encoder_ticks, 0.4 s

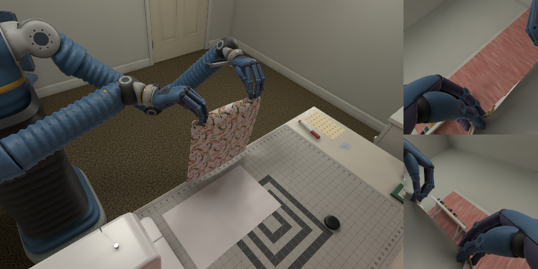R joints 88 -13 -86 88 -4 -63 81, 653 534 337, 65 46 -60, 46 40 80, 0, tips 15 36 144, 24 47 143, 6 45 144, -10 42 138. L joints 24 40 42 101 78 -68 -32, 653 749 337, 75 -18 -63, -61 15 -78, 0, tips 15 -33 144, 24 -44 143, 6 -45 143, -10 -42 138. Torso joints 312. Camera 1075 167 827, -53 47 -71, 61 79 7
3051,1903,1075,3047,2006,1332,2973,0,15,36,144,24,47,143,6,45,144,-10,42,138,2319,2506,2523,3197,2933,1269,1689,0,15,-33,144,24,-44,143,6,-45,143,-10,-42,138,312

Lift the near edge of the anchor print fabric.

3050,1904,1075,3049,2005,1331,2973,0,15,47,143,22,40,140,6,40,141,-10,42,138,2319,2506,2523,3197,2933,1270,1688,0,16,-45,143,21,-37,140,6,-41,141,-10,-42,138,312
